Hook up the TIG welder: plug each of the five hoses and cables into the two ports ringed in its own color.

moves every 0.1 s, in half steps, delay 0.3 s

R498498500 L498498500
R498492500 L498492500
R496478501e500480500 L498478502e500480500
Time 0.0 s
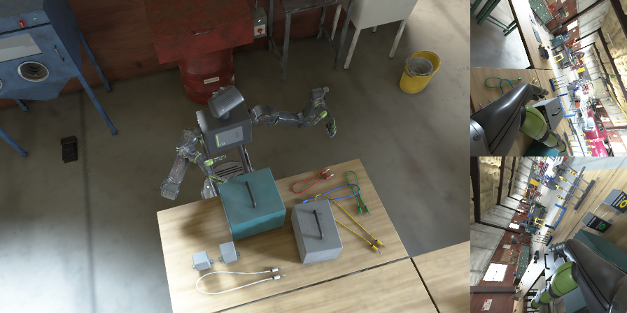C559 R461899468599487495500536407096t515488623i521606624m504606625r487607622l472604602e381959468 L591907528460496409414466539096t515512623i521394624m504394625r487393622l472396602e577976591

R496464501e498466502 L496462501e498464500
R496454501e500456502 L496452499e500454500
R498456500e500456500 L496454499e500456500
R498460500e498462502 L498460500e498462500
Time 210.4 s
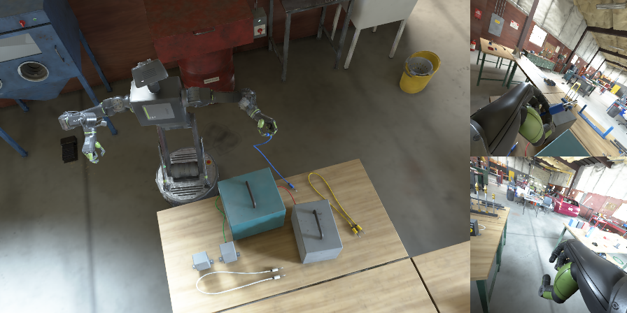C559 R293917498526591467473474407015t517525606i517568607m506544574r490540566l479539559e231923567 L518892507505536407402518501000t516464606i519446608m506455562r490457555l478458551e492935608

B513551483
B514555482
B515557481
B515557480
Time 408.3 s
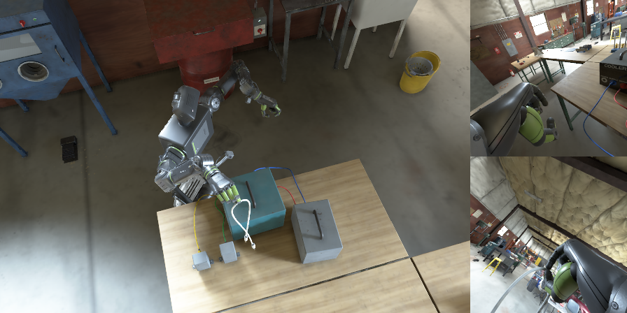C559 R484806380549550428527413459000t517535607i519550608m506545562r490543556l478541551e402860434 L526925563520591463404526512015t517474607i517432608m506457575r490460567l479461559e479920653

hold
hold
hold
hold
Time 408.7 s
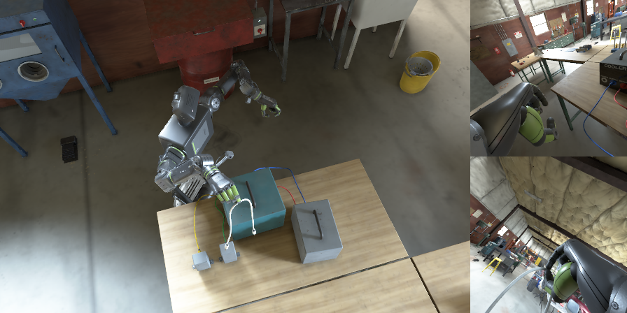C559 R484806380549550428527413459000t517535607i519550608m506545562r490543556l478541551e402860434 L526925563520591463404526512015t517474607i517432608m506457575r490460567l479461559e479920653

hold
hold
hold
hold
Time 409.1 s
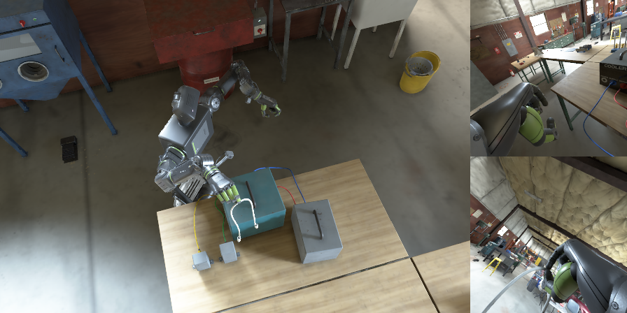C559 R484806380549550428527413459000t517535607i519550608m506545562r490543556l478541551e402860434 L526925563520591463404526512015t517474607i517432608m506457575r490460567l479461559e479920653

hold
hold
hold
hold
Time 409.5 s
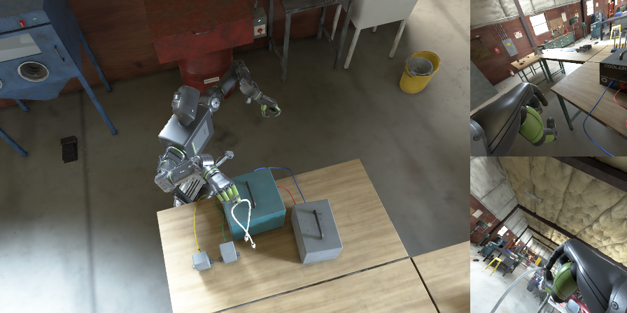C559 R484806380549550428527413459000t517535607i519550608m506545562r490543556l478541551e402860434 L526925563520591463404526512015t517474607i517432608m506457575r490460567l479461559e479920653

hold
hold
hold
hold
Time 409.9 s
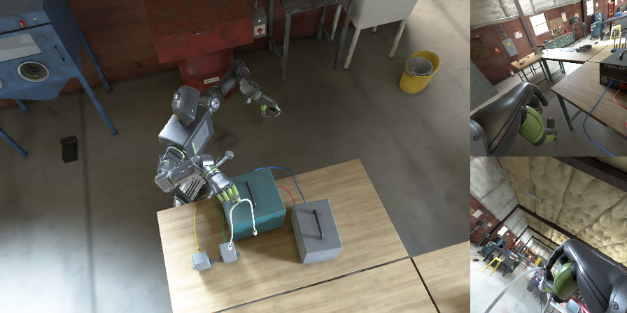C559 R484806380549550428527413459000t517535607i519550608m506545562r490543556l478541551e402860434 L526925563520591463404526512015t517474607i517432608m506457575r490460567l479461559e479920653

hold
hold
hold
hold
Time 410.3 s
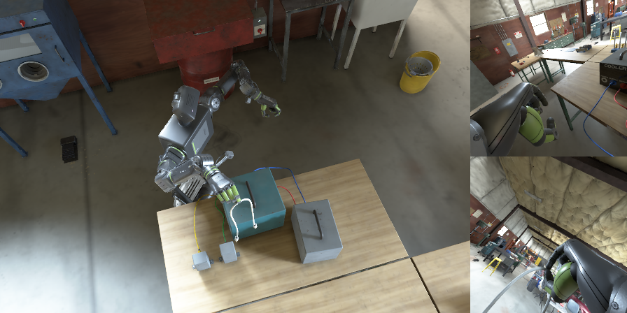C559 R484806380549550428527413459000t517535607i519550608m506545562r490543556l478541551e402860434 L526925563520591463404526512015t517474607i517432608m506457575r490460567l479461559e479920653

hold
hold
hold
hold
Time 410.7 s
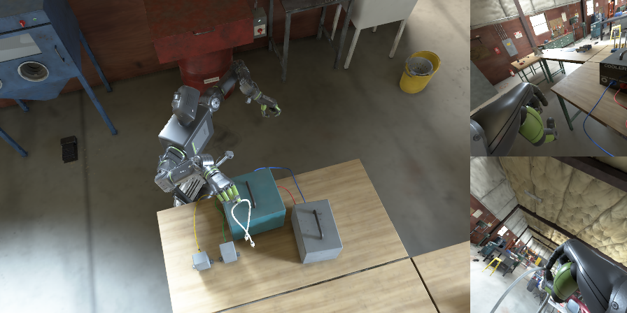C559 R484806380549550428527413459000t517535607i519550608m506545562r490543556l478541551e402860434 L526925563520591463404526512015t517474607i517432608m506457575r490460567l479461559e479920653

hold
B502503499
B505507499
B508511498
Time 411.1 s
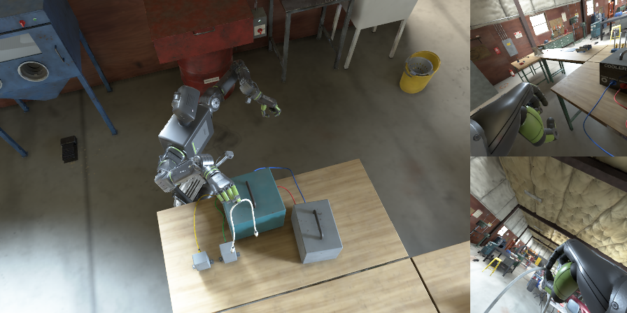C559 R484806380549550428527413459000t517535607i519550608m506545562r490543556l478541551e402860434 L526925563520591463404526512015t517474607i517432608m506457575r490460567l479461559e479920653

B510516497
B513520496
B516524495
B519528494
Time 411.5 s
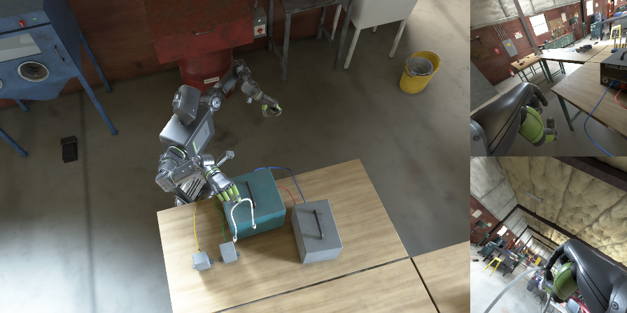C559 R485806381549550428527413458000t517535607i519550608m506545562r490543556l478541551e404860436 L529924564520591463404526512015t517474607i517432608m506457575r490460567l479461559e482920654

B521532493
B524535493
B527539492
B529542491
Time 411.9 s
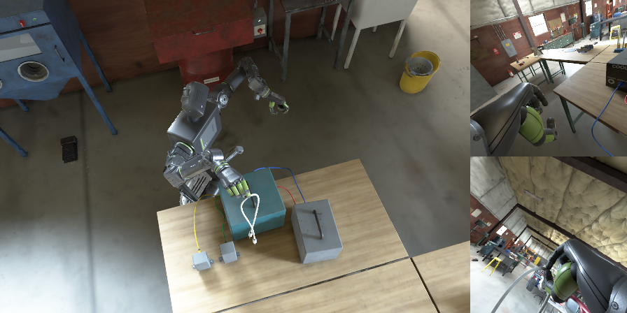C559 R494806386548550428527413458000t517535607i519550608m506545562r490543556l478541551e413860442 L540924568520591463404526513015t517474607i517432608m506457575r490460567l479461559e495920659

B530545491
B532548491
B534550490
B536553489
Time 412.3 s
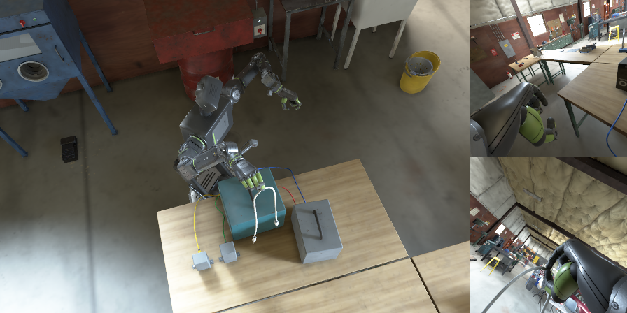C559 R507806393546550426526413457000t517535607i519550608m506545562r490543556l478541551e429860451 L558924574519591462405526516015t517474607i517432608m506457575r490460567l479461559e515920666

B538555488
B539557488
B540558488
B540560488
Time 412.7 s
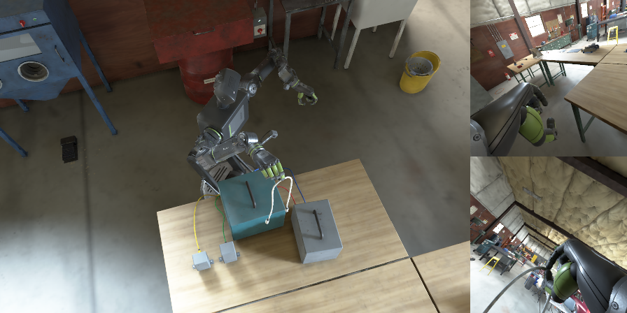C559 R526806403544550425524413457000t517535607i519550608m506545562r490543556l478541551e449860463 L582924582517591462405526519015t517474607i517432608m506457575r490460567l479461559e542920675

B541561488
B542562488
B542561488
B542561487
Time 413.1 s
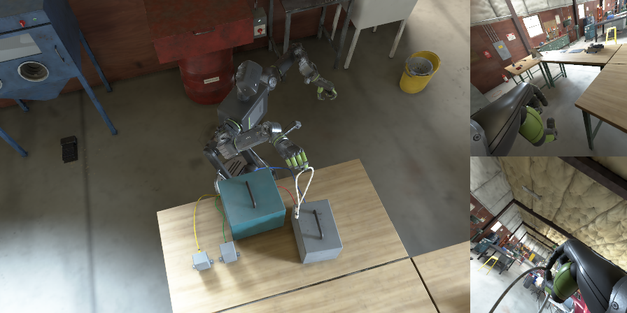C559 R548806413541550423523413456000t517535607i519550608m506545562r490543556l478541551e473860476 L611925590516591461406526522015t517474607i517432608m506457575r490460567l479461559e573920685

B542561487
B542561487
B541561488
B540559488
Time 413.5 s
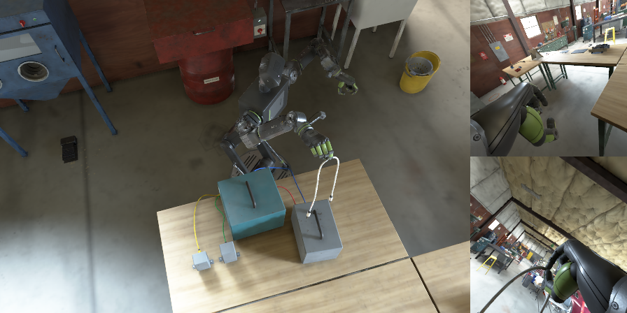C559 R572806424538550422521413455000t517535607i519550608m506545562r490543556l478541551e499860489 L641925598514591460407526526015t517474607i517432608m506457575r490460567l479461559e607920694

B539557488
B538555489
B536554489
B535552489
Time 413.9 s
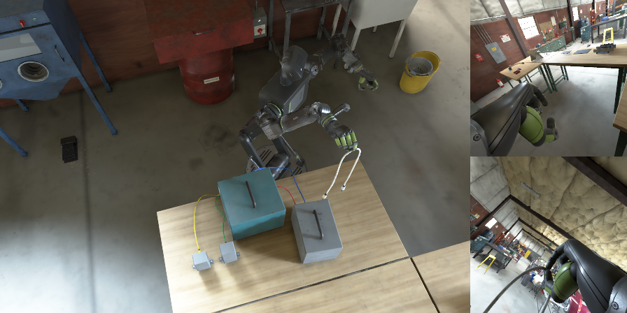C559 R596806432535550421519413454000t517535607i519550608m506545562r490543556l478541551e525860500 L671925604513591460408526529015t517474607i517432608m506457575r490460567l479461559e641920701

B533549490
B531545491
B529543491
B527541492
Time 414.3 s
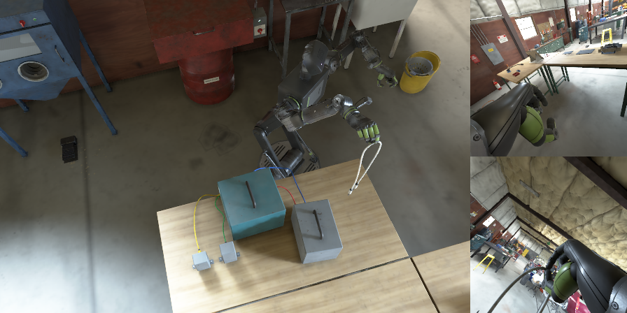C559 R617806439532550419518413454000t517535607i519550608m506545562r490543556l478541551e548860510 L698925609511591460409526532015t517474607i517432608m506457575r490460567l479461559e672920706

B525537493
B523533493
B520529494
B517525495
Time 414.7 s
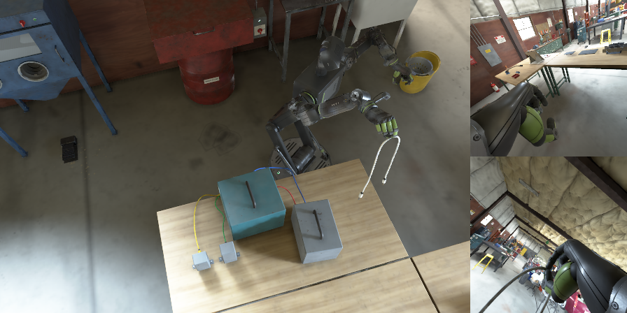C559 R634806445530550419517413453000t517535607i519550608m506545562r490543556l478541551e567860517 L720925612510591459410526535015t517474607i517432608m506457575r490460567l479461559e696920710

B514521496
B511517496
B508513497
B506509498
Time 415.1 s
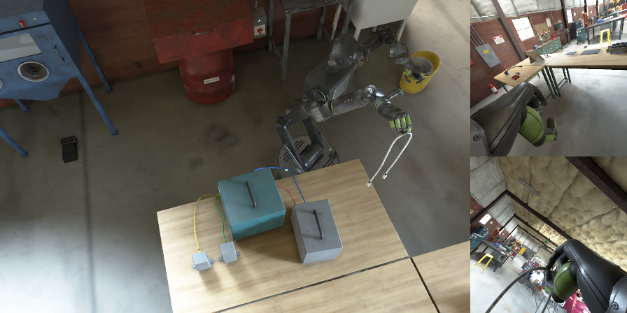C559 R647806448529550418516413453000t517535607i519550608m506545562r490543556l478541551e581860521 L736925613510591459410526536015t517474607i517432608m506457575r490460567l479461559e713920712

B503505499
hold
hold
hold
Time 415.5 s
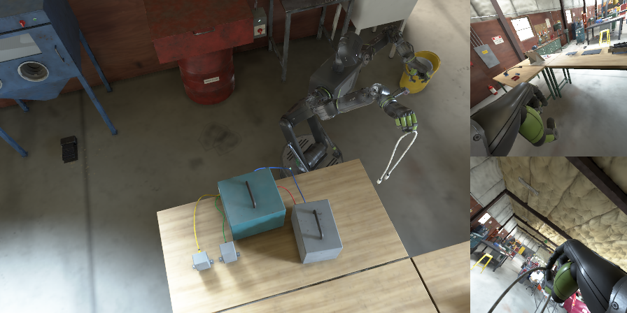C559 R652806450528550418515413453000t517535607i519550608m506545562r490543556l478541551e587860523 L742925614509591459411526537015t517474607i517432608m506457575r490460567l479461559e721920713

hold
hold
hold
hold
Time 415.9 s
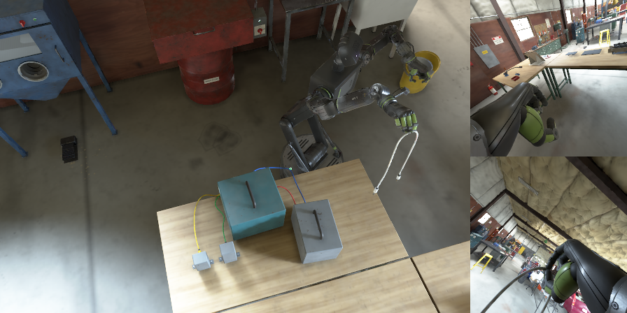C559 R651806450528550418515413453000t517535607i519550608m506545562r490543556l478541551e587860524 L742924614509591459411526537015t517474607i517432608m506457575r490460567l479461559e721920713

hold
hold
R496498501
hold
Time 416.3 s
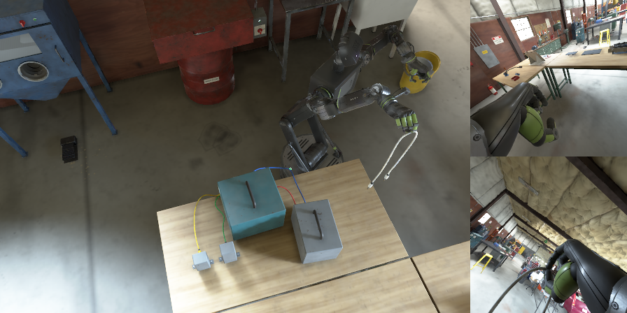C559 R652806450528550418515413453000t517535607i519550608m506545562r490543556l478541551e587860524 L743925614509591459411526537015t517474607i517432608m506457575r490460567l479461559e721920713

hold
hold
hold
hold
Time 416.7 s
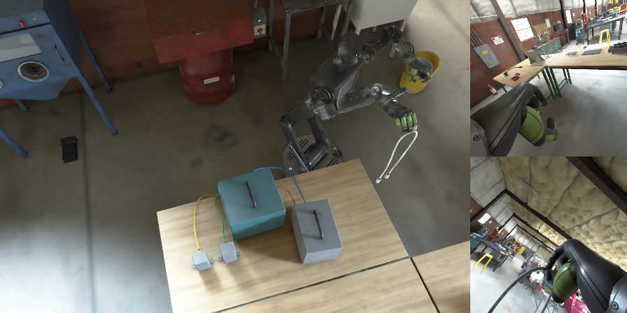C559 R652806450528550418515413453000t517535607i519550608m506545562r490543556l478541551e587860524 L742925614509591459411526537015t517474607i517432608m506457575r490460567l479461559e721920713

hold
hold
hold
hold
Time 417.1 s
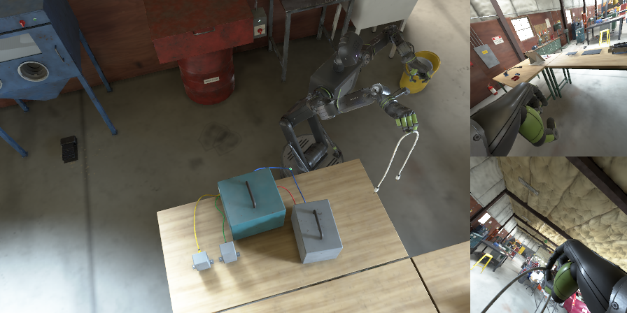C559 R652806450528550418515413453000t517535607i519550608m506545562r490543556l478541551e588860524 L743925614509591459411526537015t517474607i517432608m506457575r490460567l479461559e721920713

hold
hold
hold
R496506497
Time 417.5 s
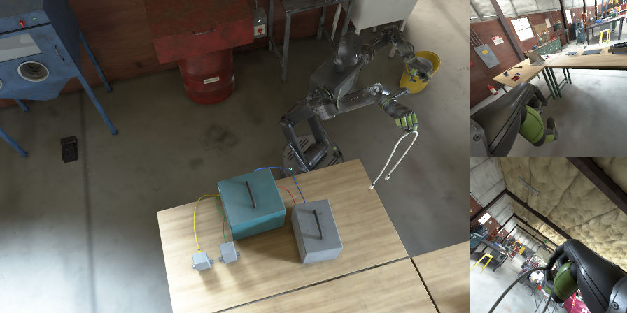C559 R652806450528550418515413453000t517535607i519550608m506545562r490543556l478541551e588860524 L742925614509591459411526537015t517474607i517432608m506457575r490460567l479461559e721920713

R498516489
R501538472500498500500
R506558458500496500500
R505570452500496500500
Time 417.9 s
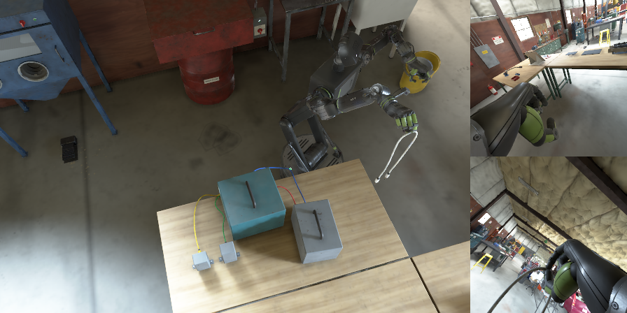C559 R652807449528550418515413453000t517535607i519550608m506545562r490543556l478541551e587860523 L743925614509591459411526537015t517474607i517432608m506457575r490460567l479461559e721920713

R505570452500496500500
R504570454500496500500e482534476
R504568456500496500500
R504566456500496500500
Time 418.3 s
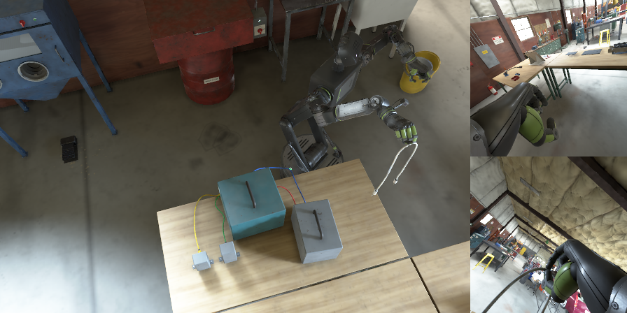C559 R654818441529550418516413453000t517535607i519550608m506545562r490543556l478541551e584867517 L743925614509591459411526537015t517474607i517432608m506457575r490460567l479461559e721920713

R508568457500496500500
R506568454500496500500
R506568454500496500500
R506568456500496500500e501528484
